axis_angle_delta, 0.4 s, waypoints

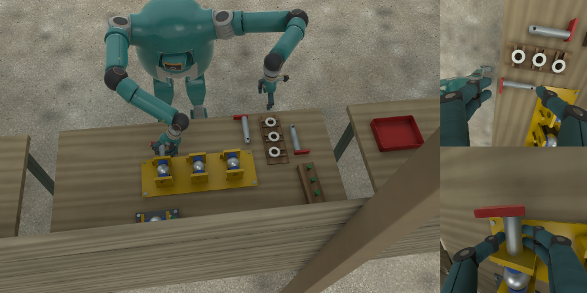R 568 -92 71, 5 -39 -92, 1 92 -39, 25, tips 0 -22 145, 12 20 147, -12 21 147. L 421 371 203, 0 0 -100, 99 10 0, 74, tips 0 46 145, 12 -45 147, -12 -45 147. Base. Camera 1388 30 1558, -48 8 -87, 12 99 2

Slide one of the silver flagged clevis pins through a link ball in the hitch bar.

right position: -0.1 0.7 1.5; rotation: -0.65 -0.73 0.22 0.1; gripper: 4.4; thumb: 0.0 -1.0 0.0; index: 0.0 1.1 0.0; middle: 0.0 1.0 0.0
left position: 0.0 0.0 0.0; gripper: 7.4; thumb: 0.0 0.0 0.0; index: 0.0 0.0 0.0; middle: 0.0 0.0 0.0
base: 0.0 0.0 0.0
